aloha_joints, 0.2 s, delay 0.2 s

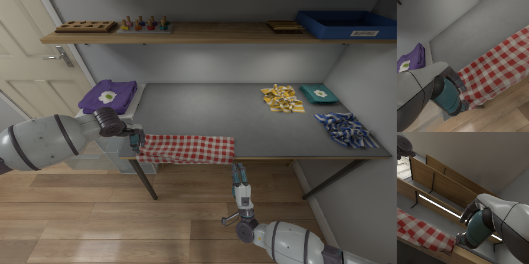R joints 25 44 -71 97 -110 -84 134, 517 -174 815, 99 8 -7, 7 0 100, 31, tips 21 32 153, 30 83 155, 6 84 155. L joints 69 63 -73 112 48 -63 52, 620 295 858, -21 1 -98, -98 5 21, 26, tips 22 -35 153, 30 -81 155, 6 -81 154. Torso joints 522. Base. Head 0 49. Camera 162 0 1494, 66 0 -75, 0 -100 0
[1.202, 1.098, -1.282, 1.952, 0.845, -1.102, 0.900, 0.22, 0.022, -0.035, 0.153, 0.030, -0.081, 0.155, 0.006, -0.081, 0.154, 0.435, 0.773, -1.231, 1.685, -1.914, -1.462, 2.341, 0.26, 0.021, 0.032, 0.153, 0.030, 0.083, 0.155, 0.006, 0.084, 0.155, 0.522, 0.000, 0.000, 0.000, -0.001, 0.852]

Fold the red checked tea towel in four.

[1.202, 1.087, -1.282, 1.943, 0.841, -1.104, 0.901, 0.29, 0.022, -0.029, 0.153, 0.030, -0.086, 0.155, 0.006, -0.086, 0.154, 0.435, 0.773, -1.231, 1.685, -1.914, -1.462, 2.342, 0.26, 0.021, 0.033, 0.153, 0.030, 0.083, 0.155, 0.006, 0.084, 0.155, 0.522, 0.000, 0.000, 0.000, -0.003, 0.851]
